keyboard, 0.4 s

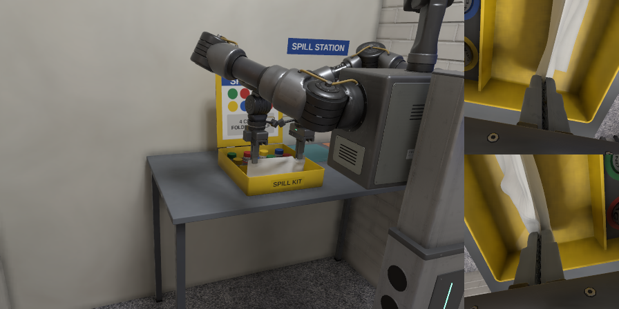R 281 436 1266, 0 100 0, -35 0 94, 2. L 101 437 1200, 0 100 0, 35 0 -94, 3. Base. Camera 1340, 1 33 94, 100 -4 0

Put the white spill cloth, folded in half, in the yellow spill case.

R> a7 f21 w19 L> a7 f21 w18
